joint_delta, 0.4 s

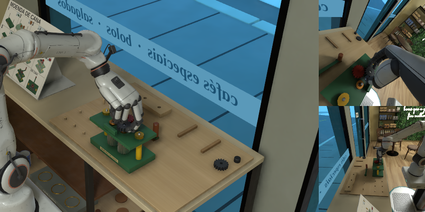R joints -15 -7 120 -64 85 80, 492 -24 165, 0 0 -100, 25 -97 0, 36, tips 23 36 176, 34 93 178, 9 93 177, -14 61 79, -31 59 72. Torso joints 506. Base. Camera -379 -1063 1176, 58 58 -57, 73 -68 5

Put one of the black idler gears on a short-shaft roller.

R500501507501492509485t503527492i498486496m500487495r500500499l501500501 B500500500
